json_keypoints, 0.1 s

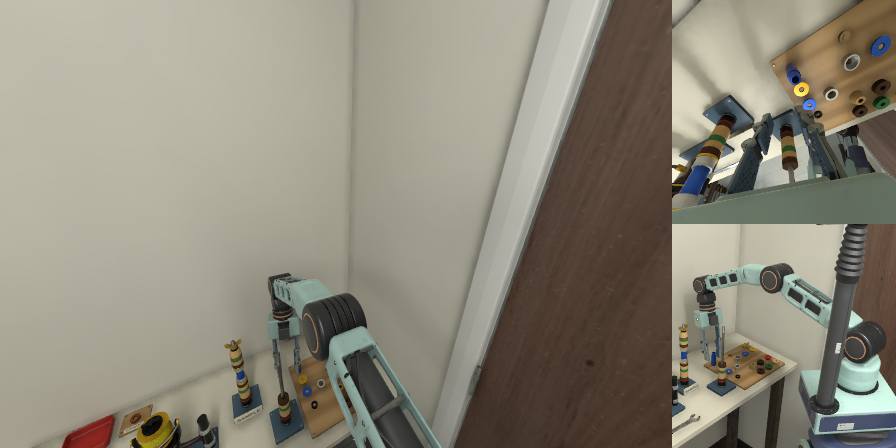R 465 422 91, -24 -11 -96, 43 -90 0, 41. Base. Camera 11 156 799, 90 21 -38, 22 -97 0
{"arm": {"points": [493.5, 435.2, 206.4, 451.3, 449.1, 90.8, 477.8, 394.3, 90.6]}, "base": [0.0, 0.0, 0.000]}

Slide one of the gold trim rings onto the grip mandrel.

{"arm": {"points": [491.9, 416.0, 191.7, 463.5, 434.8, 72.7, 494.2, 382.3, 72.7]}, "base": [-0.1, -0.1, 0.000]}
